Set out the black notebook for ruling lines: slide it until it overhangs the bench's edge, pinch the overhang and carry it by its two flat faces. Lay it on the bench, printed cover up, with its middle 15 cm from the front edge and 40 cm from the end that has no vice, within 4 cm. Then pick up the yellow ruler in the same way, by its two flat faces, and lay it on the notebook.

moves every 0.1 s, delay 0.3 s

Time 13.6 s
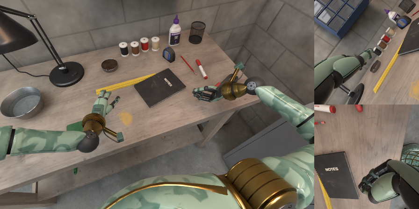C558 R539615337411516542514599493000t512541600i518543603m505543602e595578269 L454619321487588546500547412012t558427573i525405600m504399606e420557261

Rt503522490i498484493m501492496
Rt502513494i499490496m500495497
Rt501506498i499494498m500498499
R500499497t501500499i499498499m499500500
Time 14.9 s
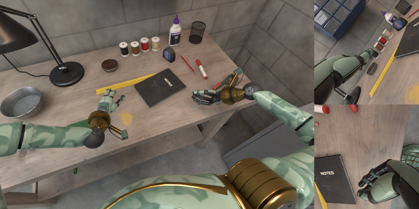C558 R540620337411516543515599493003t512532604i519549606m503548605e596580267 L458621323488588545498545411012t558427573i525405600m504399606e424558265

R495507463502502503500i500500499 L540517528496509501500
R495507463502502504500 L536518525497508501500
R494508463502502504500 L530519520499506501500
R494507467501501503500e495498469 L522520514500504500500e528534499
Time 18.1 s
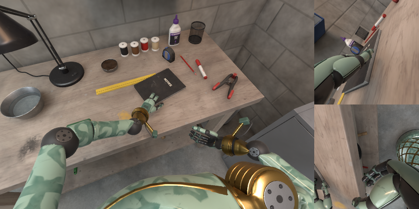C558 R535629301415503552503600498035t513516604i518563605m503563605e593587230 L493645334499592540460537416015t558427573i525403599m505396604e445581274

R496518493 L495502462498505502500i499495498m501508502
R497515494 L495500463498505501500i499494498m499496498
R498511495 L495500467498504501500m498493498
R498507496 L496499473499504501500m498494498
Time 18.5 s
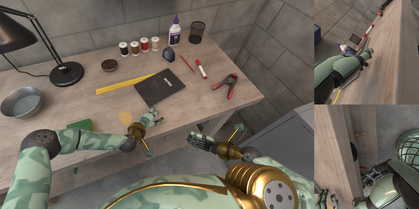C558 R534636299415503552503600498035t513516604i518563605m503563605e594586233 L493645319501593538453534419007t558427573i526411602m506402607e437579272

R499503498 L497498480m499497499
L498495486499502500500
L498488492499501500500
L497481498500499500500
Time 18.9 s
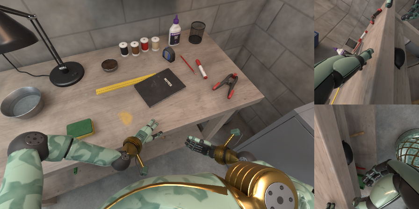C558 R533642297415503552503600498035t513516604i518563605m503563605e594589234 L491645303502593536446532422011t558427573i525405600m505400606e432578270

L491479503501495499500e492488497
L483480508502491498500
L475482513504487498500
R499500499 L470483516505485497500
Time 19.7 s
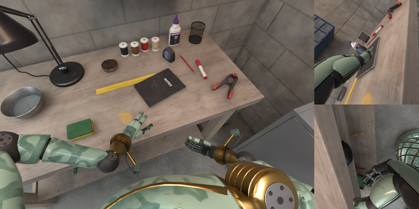C558 R533642297415504552503600498035t513516604i518563605m503563605e594589234 L482633305500592539458536416012t558427573i525405600m504399605e424570267

L476487512504487498500
L484492508503491499500e496500497
L492496503502496499500e498503498
Le499502499
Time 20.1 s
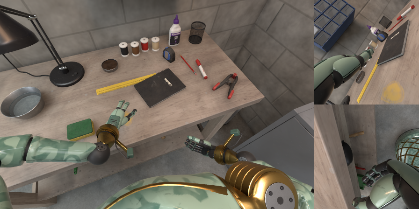C558 R533642297415504552503600498035t513516604i518563605m503563605e594589234 L467624314493589545485544411012t558427573i525405600m504399605e419567263

hold
L500500499
hold
hold
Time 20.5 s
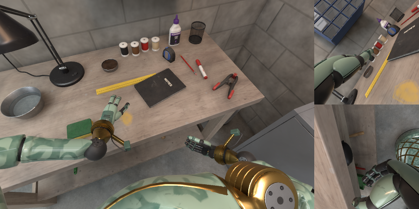C558 R533642297415504552503600498035t513516604i518563605m503563605e594589234 L462622317491588547493547412012t558427573i525405600m504399605e418567262

hold
R500499498
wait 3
Rt504502501i500505501m500501500
Rt523513499i502523499m500514502
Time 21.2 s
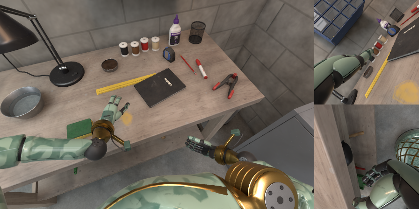C558 R533642297415504552503600498035t513516604i518563605m503563605e594588234 L462622317491588547493547412012t558427573i525405600m504399605e418567262

Rt540531489i506540490m500539499
Rt538548474i509545480m501553488
Rt522545470i508535476m501547480
Rt505531477i505521481m501531477
Rt499513490m501515485
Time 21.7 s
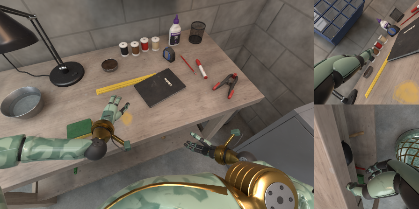C558 R533642297415504552503600498043t536527603i520586604m503580608e594588234 L462622317491588547493547412012t558427573i525405600m504399605e418567262

Rt498505497
Rt499502499
R500499499501500500500i500495506m500494507
R501496500503498498500i499490511m500488513
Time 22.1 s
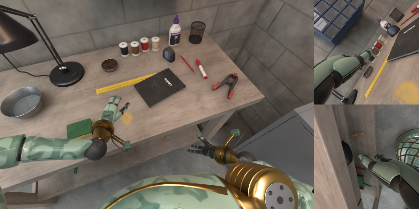C558 R533642297415504552503600498042t559572574i528622579m505630583e594588234 L462622317491588547493547412012t558427573i525405600m504399605e418567262

R503491502505496497500i499490510m500488512
R506484506508494495500i498489509m500486511
R508479508511493493500i498485510m500483511
R507477509513491492500i499496503m500497502
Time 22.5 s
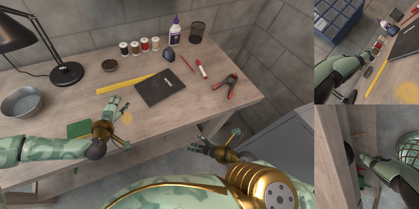C558 R533641297414504550505600501033t558574573i528616586m505623592e594588234 L462622317491588547493547412012t558427573i525405600m504399605e418567262

R506477510514490491500t499501500i499493504m500493504
R505478511514490491500t497502499i498486506m500484507e501496501
R503479512513490491500t498502499i497478508m500473509e501500502
R501480512513490491500t498501499i497476506m500473506e502499507
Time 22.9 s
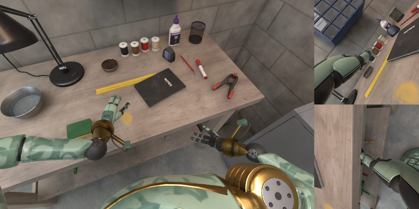C558 R537632301409506540515597519021t558574573i526604595m505610601e596583234 L462622317491588547493547412012t558427573i525405600m504399605e418567262

R500482511513489492500t502498501i501504499m500507497
R499486511512489492500
R498488511512489491500
R496490511513488491500
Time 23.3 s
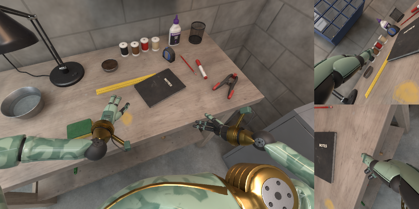C558 R538624305405512528523590538000t555576572i523583603m505585610e597581236 L462622317491588547493547412012t558427573i525405600m504399605e418567262

R495492511513488492500
R495494511512489492500
R495496512511489491500
R495498512511488491500
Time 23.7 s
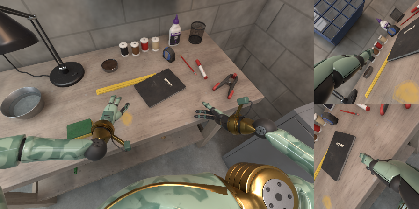C558 R537619310403522514526577558011t558574573i525594600m505601605e598581241 L462622317491588547493547412012t558427573i525405600m504399605e418567262

R495500512512487492500
R495500513512488492500
R494500513512488492500
R493500513512488492500
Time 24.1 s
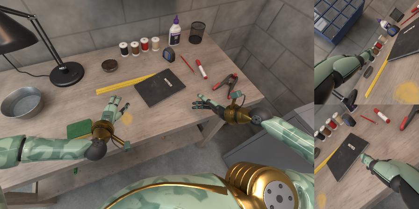C558 R535618316406533501523562575012t558573573i525594600m505601605e599580250 L462622317491588547493547412012t558427573i525405600m504399605e418567262

R493501513511488492500
R493500514511488492500
R493500514512487491500
R493500514512488491500
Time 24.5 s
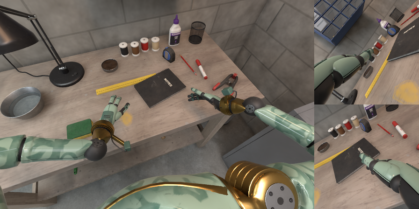C558 R533619323413547489512543590012t558573573i525594600m505601605e598578259 L462622317491588547493547412012t558427573i525405600m504399605e417567261

R492500514512488492500
R491500514512488492500
R491501514512488492500
R491502514512488492500
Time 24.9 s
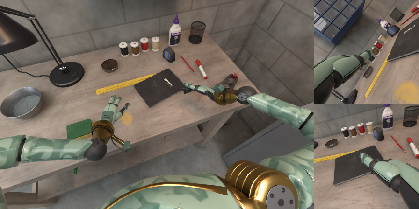C558 R531619329421559482500528596012t558573573i525594600m505601605e596573269 L462622316491588547493547412012t558427573i525405600m504399605e418567261

R491503515512489491500
R490504516513489491500
R490505517513489491500
R489506517513490491500
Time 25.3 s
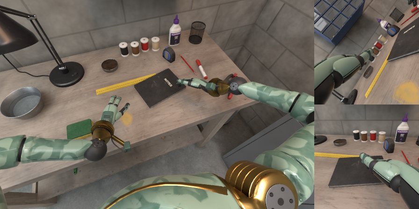C558 R527621337435573480481510598012t558573573i525594600m505601605e591568279 L462622316491588547493547412012t558427573i525405600m504399605e418567261

R489506517514491490500
R488506519514493489500
R488506520514494489500
R488507520513495488500
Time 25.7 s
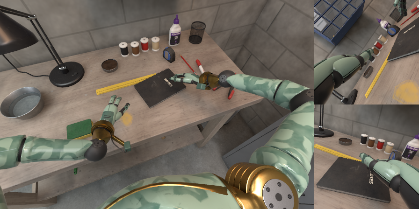C559 R523624345449585486466495594012t558573573i525594600m505601605e584566288 L463622316491588547493547412012t558427573i525405600m504399605e418567261

R487509521513496487500
R486509522512498486500
R486510522511500485500
R488510523511502484500
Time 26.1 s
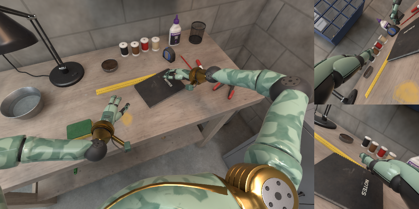C559 R519628356466594500455484588012t558573573i525594600m505601605e575565296 L463622316491588547493547412012t558427573i525405600m504399605e418567261

R490510525511504484500
R490510525510505485500
R491511521508505486500
R494509515505505489500
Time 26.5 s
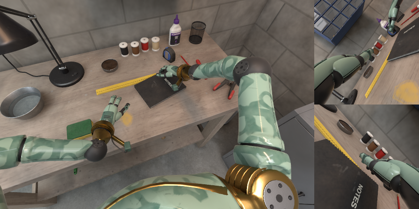C559 R515633368489598516451481585012t558573573i525594600m505601605e553558304 L463622316491588547493547412012t558427573i525405600m504399605e418567261

R496505508503504493500
R499502501502502497500
hold
R501500496
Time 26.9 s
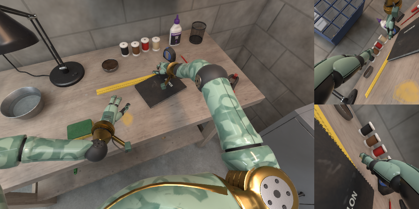C559 R512637378509597525453482586012t558573573i525594600m505601605e534564305 L463622316491588547493547412012t558427573i525405600m504399605e419567261

hold
R500501496
R500504496
R500508496
